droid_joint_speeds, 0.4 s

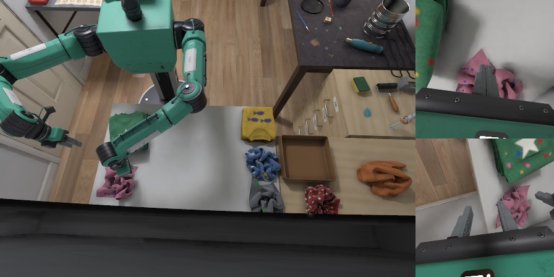R joints 101 59 -87 102 -71 88 -130, 573 -289 171, 3 29 -96, 10 95 29, 44. L joints 100 1 -103 64 105 -83 -9, 663 -80 68, -1 0 -100, 94 35 -1, 0. Torso joints 476. Base. Camera 905 272 970, -37 1 -93, 6 100 -1

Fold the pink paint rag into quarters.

[0.00, 0.00, 0.00, 0.00, 0.00, 0.00, 0.00, 0.60, -0.05, -0.10, -0.01, -0.09, -0.04, 0.03, 0.12, 0.56, 0.000, 0.000, 0.000, 0.000]
